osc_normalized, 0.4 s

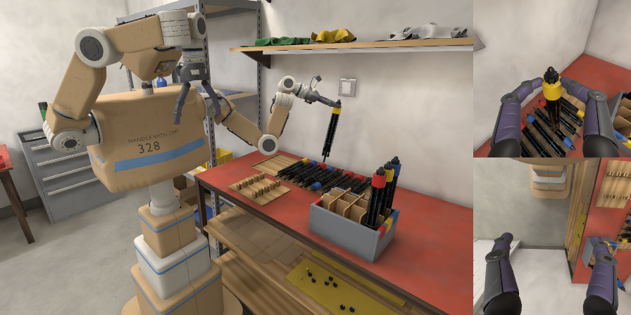R 282 34 1269, 0 0 -100, 0 100 0, 126, tips 0 -74 146, 0 74 147. L 371 691 1201, 68 62 -38, 67 -74 0, 25, tips 0 20 145, 0 -22 146. Base. Camera 933 -395 1447, -69 61 -39, 67 74 -4

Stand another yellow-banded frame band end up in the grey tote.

[0.000, 0.000, 0.000, 0.000, 0.000, 0.000, -1.00, 0.000, 0.000, 0.000, 0.000, 0.000, 0.000, 0.516, -0.436, 0.104, 0.045, -0.073, -0.502, 0.84, 0.000, 0.000, 0.000, 0.000, 0.000, 0.000, 0.000, 0.000, 0.000]
